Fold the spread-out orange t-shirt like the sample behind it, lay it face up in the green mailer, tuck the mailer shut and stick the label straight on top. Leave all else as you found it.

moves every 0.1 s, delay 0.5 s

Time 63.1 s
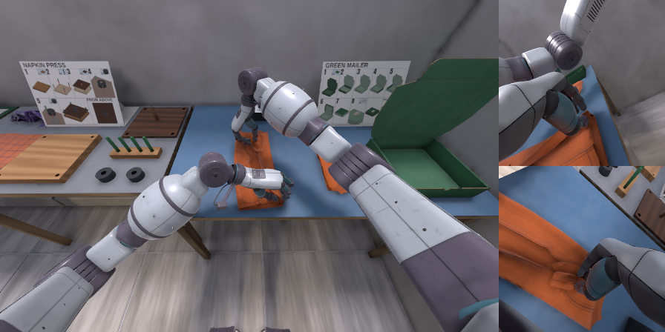C550 R505627399544590505411544489029t521534653i530585654m506582654e576589322 L528629325543590504410544491031t522467653i530415654m506415654e392630267 E500550

R503498500 L504498501
R504499500 L504498500
R503500500
R502500500 L502499500
hold
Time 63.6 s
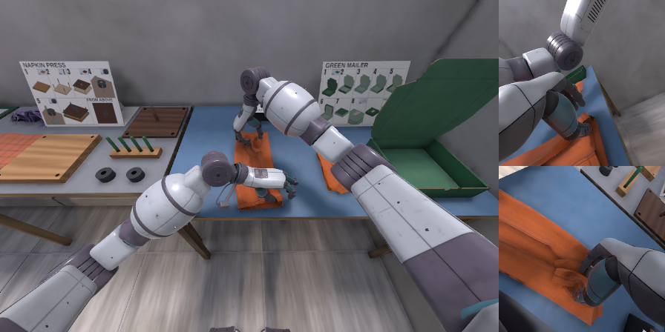C550 R507627399544590505411544489042t521527653i530590654m506589655e578589322 L530628326543590504410543491042t521473653i530410654m506410654e393631268 E500550

hold
hold
R501500500500500501500 L500501500500500501500
R502501499500500502500 L500501500500500502500
R503502498500501504500 L500502500500500504500
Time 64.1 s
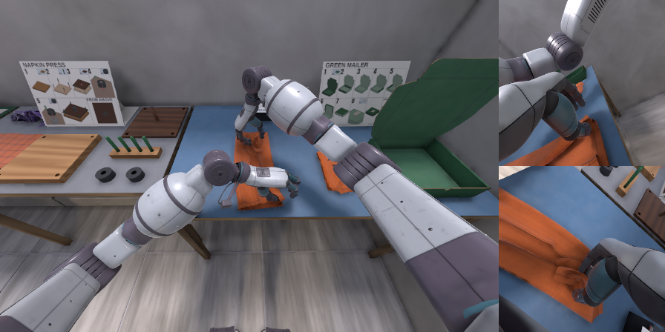C550 R508626399544590505411544489042t521527653i530590654m506589655e579588322 L531627326543590504410544491042t521473653i530410654m506410654e394631269 E500550

R504502497499501506500 L501502500499500506500
R505502496499501509500 L501503500499500509500
R505503495499501511500 L501503501499500511500
R506505495499502513500 L501503501499500513500
R506503496498502514500 L501502501499500514500
R505503497498502515500 L500501501499500514500
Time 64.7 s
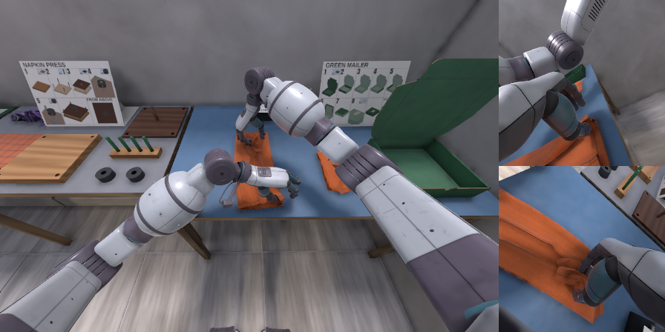C550 R509627398539592505409540489042t521527653i530590654m506589655e581590321 L531628326539592504408539491042t521473653i530410654m506410654e395630271 E500550

R504503498498502516500 L498501500498500514500
R502504498499501516500 L495500499498500513500
R500503498499501515500 L493499499499500511500
R495501498499501512500 L491498499499500509500
R490500498499501508500 L489497499499500507500
